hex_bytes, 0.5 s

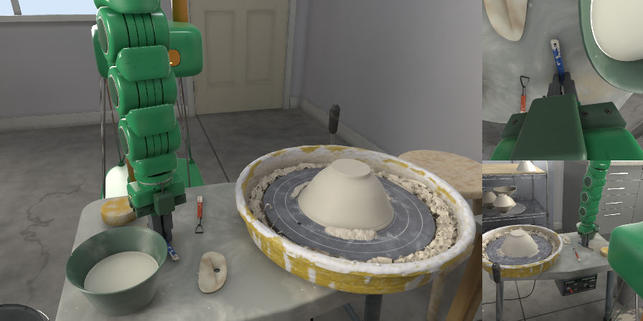R -154 439 550, 0 100 0, -84 0 -55, 10. Camera 966, 0 44 90, 100 -1 0

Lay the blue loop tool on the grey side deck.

807801825800800800FFA
